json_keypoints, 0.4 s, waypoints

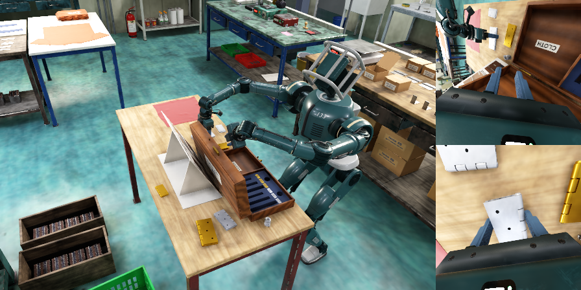R 529 -381 12, -1 0 -100, -6 100 0, 67. L 563 -40 203, 1 -71 -71, 0 71 -71, 30. Base. Camera 1156 1050 1066, -36 -73 -58, -90 43 2
{"right": {"points": [529.8, -381.2, 132.1, 532.0, -424.6, 12.1, 526.5, -338.1, 12.1]}, "left": {"points": [562.3, 45.0, 287.5, 563.2, -22.2, 185.0, 562.9, -57.5, 220.4]}, "base": [0.0, 0.0, 0.000]}

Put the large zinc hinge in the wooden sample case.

{"right": {"points": [530.0, -378.8, 169.8, 531.4, -414.4, 49.0, 526.5, -337.9, 50.7]}, "left": {"points": [562.7, 9.6, 282.8, 563.7, -54.8, 177.5, 563.4, -95.7, 218.5]}}
